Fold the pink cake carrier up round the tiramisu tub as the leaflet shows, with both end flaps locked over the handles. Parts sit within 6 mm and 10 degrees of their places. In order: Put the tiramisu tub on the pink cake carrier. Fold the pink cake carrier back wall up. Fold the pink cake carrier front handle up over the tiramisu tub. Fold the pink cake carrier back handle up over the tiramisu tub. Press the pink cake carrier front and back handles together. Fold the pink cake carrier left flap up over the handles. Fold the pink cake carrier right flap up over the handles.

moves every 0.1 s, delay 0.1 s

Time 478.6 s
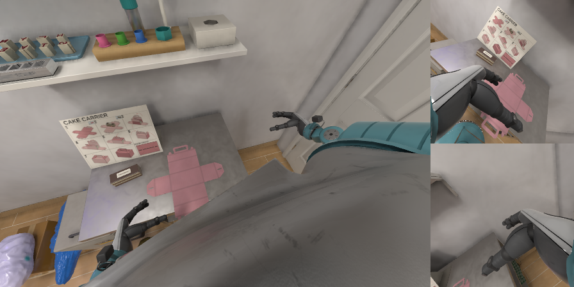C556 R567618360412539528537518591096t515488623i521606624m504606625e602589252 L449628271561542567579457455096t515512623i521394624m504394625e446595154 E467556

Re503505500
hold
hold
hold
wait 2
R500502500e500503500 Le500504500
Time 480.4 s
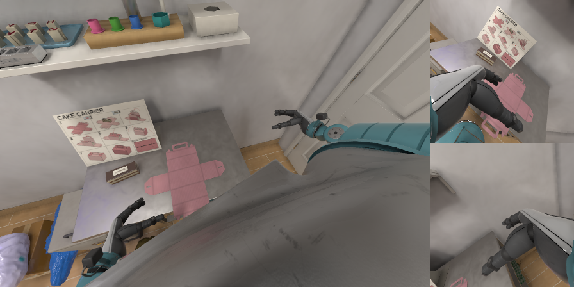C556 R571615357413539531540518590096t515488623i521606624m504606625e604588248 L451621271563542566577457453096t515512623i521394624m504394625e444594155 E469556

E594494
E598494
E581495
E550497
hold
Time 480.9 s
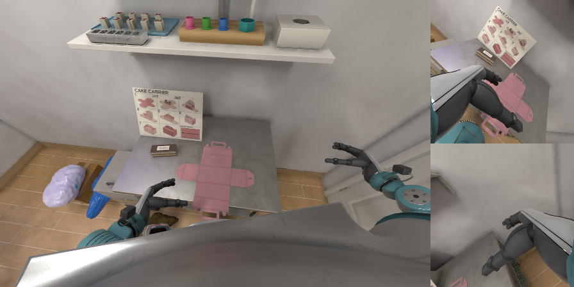C555 R620616310437539567577518561096t515488623i521606624m504606625e599589198 L474621290586542529547457423096t515512623i521394624m504394625e415595190 E497554

hold
hold
hold
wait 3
Ri499500500m500491500
Ri497500500m500470494
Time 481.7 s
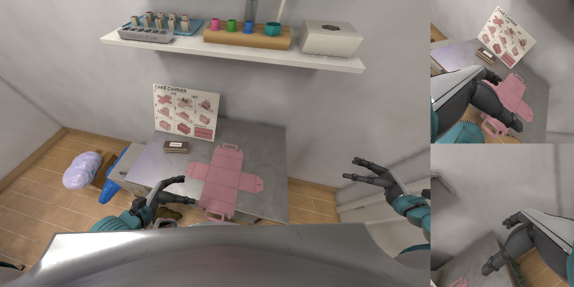C554 R622616307439539569579518559096t515488623i521606624m504604625e598589195 L476621290587542526545457421096t515512623i521394624m504394625e413595192 E498554

Ri495500500m501448474
Ri495500500m502450454
Rm502471458
Rm501491475
hold
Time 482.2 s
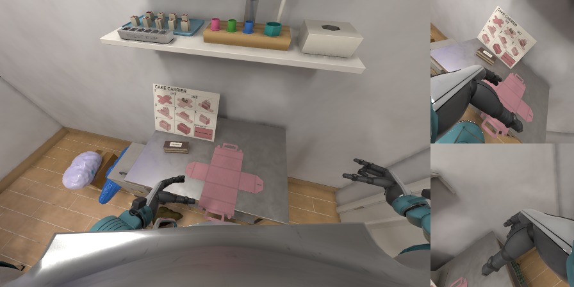C554 R622616307439539569579518559072t515488623i515605624m506544577e598589195 L476621290587542526545457421096t515512623i521394624m504394625e413595192 E498554

hold
hold
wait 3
R492498504501497498500t500504501i500490502 L498502505501501501500t500496501i500504501m500504500
R482495509502492495500t500510501i500485501 L496504512501502503500m500505500
R470491515503486490500t500512501i500484497 L493505520502503505500i500505501m500505500
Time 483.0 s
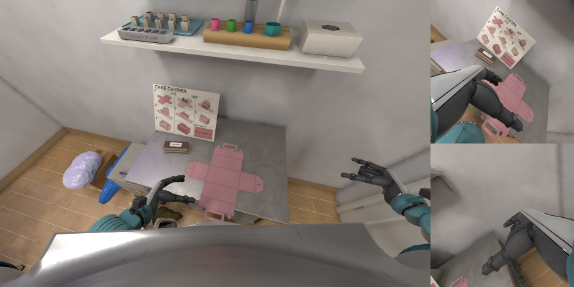C554 R619615309437540566576514563063t515492624i515596625m506544574e598589196 L475622293586543526544459420096t515509624i521398625m504397625e412596195 E498554

R459488520505482487500t500512499i500488490 L490505527504505507500t500497500m500501500
R450487522506478485500t500511494i501489483 L486502534506507509500t500492502i500505501m500501500
R444487523506475483500t500512487i501490486 L483499539506508511500t500497500i500501500m500502500
R443488521506473482500t500511484i501490493 L480493541507508513500t500495501i500502500
R443490519507472481500t501509488i501490499 L479488540508509514500t500490501i500505501m500504500
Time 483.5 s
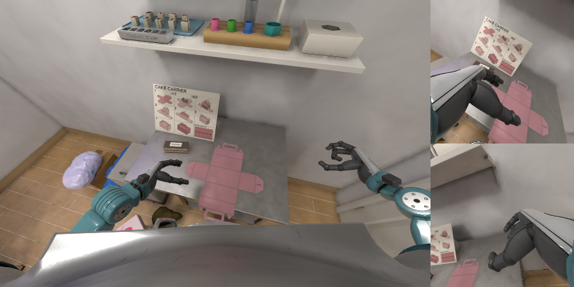C554 R591609319428555542543488589032t516513613i516575608m506544574e605590206 L467622311580556520539475411086t515503625i521402626m504400625e402600216 E498554

R444492517507471480500t501512494i501490500 L479486540508510515500t499500500i500499500m500501500
R446494516507471480500t501510498i501495500 L478487540508510515500t500505499i500498499
R450497514507470481500t501509499 L478489542508509514500
R454499512507470481500t500501499i501496498m500500499 L479491542507509513500
R459501510507471480500t500496500i500498500m500499500 L480492542507509513500
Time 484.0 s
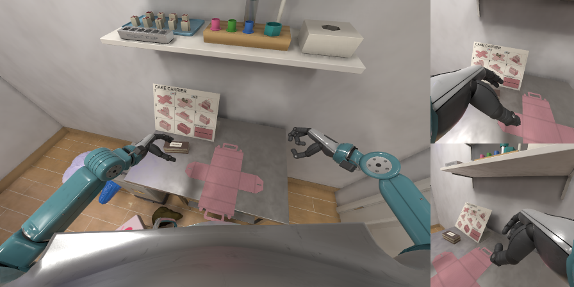C554 R563607326438577513482470594014t517526606i518566608m506544574e616588229 L455617333566573516526498403087t515504625i521402625m504402625e391593241 E498554

R463502510508471480500t500501500 L479493542508509513500
R468503511508471480500 L479494542508509513500
R472503511507471480500t501504500 L479493543508508513500
R477504513507471480500t500503499i500496499m500501499 L479493542507508513500
R481504514507471480500t501508497i502491496m500500497 L480493540507508512500
